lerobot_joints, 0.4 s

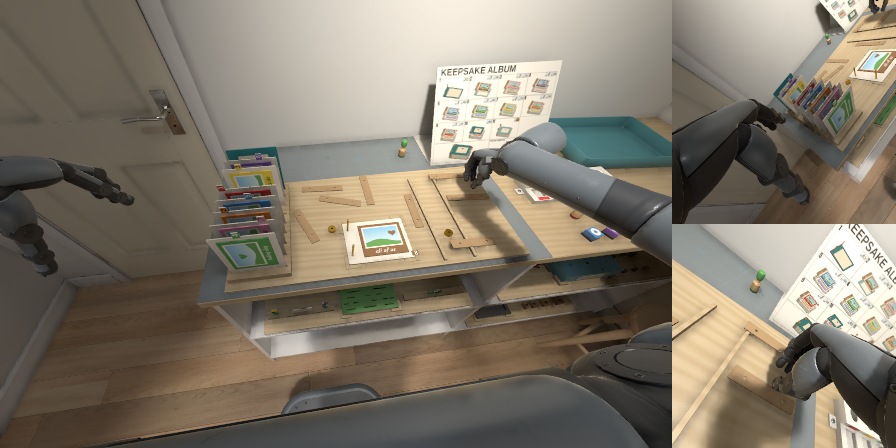R joints 28 78 -40 89 65 -44 28, 625 -491 66, -1 0 -100, 100 -9 -1, 14, tips 17 32 124, 25 62 125, 6 62 125, -13 40 66. L joints 67 146 -64 136 -48 46 164, 372 294 307, 0 1 -100, -94 34 0, 96, tips 17 13 122, 29 -106 123, 6 -107 125, -18 -107 121. Torso joints 676. Base. Head -8 52. Camera 124 -10 574, 61 -9 -79, -14 -99 0
{"right_j1.pos": 28.2, "right_j2.pos": 78.2, "right_j3.pos": -39.6, "right_j4.pos": 88.6, "right_j5.pos": 64.9, "right_j6.pos": -43.7, "right_j7.pos": 27.5, "right_grip.pos": 15, "right_thumb_x.pos": 16.8, "right_thumb_y.pos": 31.5, "right_thumb_z.pos": 124.0, "right_index_x.pos": 24.9, "right_index_y.pos": 62.5, "right_index_z.pos": 124.9, "right_middle_x.pos": 5.6, "right_middle_y.pos": 62.1, "right_middle_z.pos": 124.5, "right_ring_x.pos": -13.1, "right_ring_y.pos": 40.3, "right_ring_z.pos": 66.4, "left_j1.pos": 66.8, "left_j2.pos": 145.8, "left_j3.pos": -64.2, "left_j4.pos": 136.4, "left_j5.pos": -48.4, "left_j6.pos": 45.9, "left_j7.pos": 163.7, "left_grip.pos": 100, "left_thumb_x.pos": 16.9, "left_thumb_y.pos": 12.7, "left_thumb_z.pos": 121.9, "left_index_x.pos": 29.1, "left_index_y.pos": -106.0, "left_index_z.pos": 123.5, "left_middle_x.pos": 5.6, "left_middle_y.pos": -107.0, "left_middle_z.pos": 124.6, "left_ring_x.pos": -18.0, "left_ring_y.pos": -107.0, "left_ring_z.pos": 121.0, "t1.pos": 675.7, "forward.pos": 0.0, "left.pos": 0.0, "turn_left.pos": 0.0, "pan.pos": -7.9, "tilt.pos": 51.9}

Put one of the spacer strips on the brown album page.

{"right_j1.pos": 27.5, "right_j2.pos": 78.2, "right_j3.pos": -39.6, "right_j4.pos": 89.0, "right_j5.pos": 64.4, "right_j6.pos": -43.1, "right_j7.pos": 28.1, "right_grip.pos": 18, "right_thumb_x.pos": 16.8, "right_thumb_y.pos": 29.5, "right_thumb_z.pos": 124.0, "right_index_x.pos": 25.4, "right_index_y.pos": 63.0, "right_index_z.pos": 124.9, "right_middle_x.pos": 5.6, "right_middle_y.pos": 64.1, "right_middle_z.pos": 124.5, "right_ring_x.pos": -13.2, "right_ring_y.pos": 40.3, "right_ring_z.pos": 66.5, "left_j1.pos": 66.8, "left_j2.pos": 145.8, "left_j3.pos": -64.2, "left_j4.pos": 136.4, "left_j5.pos": -48.3, "left_j6.pos": 46.0, "left_j7.pos": 163.7, "left_grip.pos": 100, "left_thumb_x.pos": 16.8, "left_thumb_y.pos": 12.6, "left_thumb_z.pos": 122.0, "left_index_x.pos": 29.1, "left_index_y.pos": -106.0, "left_index_z.pos": 123.5, "left_middle_x.pos": 5.6, "left_middle_y.pos": -106.9, "left_middle_z.pos": 124.6, "left_ring_x.pos": -18.0, "left_ring_y.pos": -107.0, "left_ring_z.pos": 121.0, "t1.pos": 675.7, "forward.pos": 0.0, "left.pos": 0.0, "turn_left.pos": 0.0, "pan.pos": -8.0, "tilt.pos": 51.9}
